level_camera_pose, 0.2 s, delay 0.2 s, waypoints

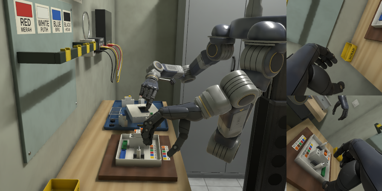R 27 330 1015, -27 87 -42, 7 -42 -91, 42, tips 15 8 125, 15 86 126, 6 43 74, -10 40 66, -22 39 60. L 49 286 558, -42 86 -27, 84 26 -47, 46, tips 15 -16 124, 21 -77 125, 4 -78 125, -12 -78 122, -27 -80 109. Base. Camera 483, 1 26 96, 100 -2 0
R507583504473587458507458409042t500500500i500500500m500500500r500500500l500500500 L512571390458586473584526453046t500500500i500500500m500500500r500500500l500500500 B500500500

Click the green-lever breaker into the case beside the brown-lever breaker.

R509584514472589463552482416043t500499500m500501499r500500499 L512572389458587473584526453045i500501500m500501500
